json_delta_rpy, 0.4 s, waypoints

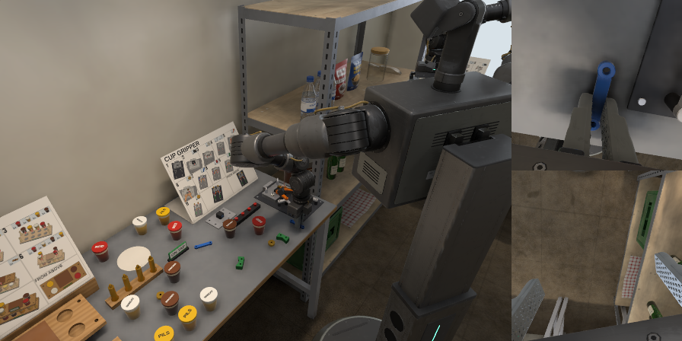R 399 -301 476, 0 0 -100, 63 78 0, 110. L 365 211 17, 0 0 -100, 49 -87 0, 11. Base. Camera -587 713 983, 79 -27 -55, -33 -95 -1

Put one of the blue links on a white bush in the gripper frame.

{"right": {"position": {"x": 0.0, "y": -0.2, "z": 0.1}}, "left": {"position": {"x": 19.6, "y": 3.6, "z": 78.0}, "rotation": {"roll": -0.2, "pitch": -0.2, "yaw": -2.5}, "grip": 0.00}}
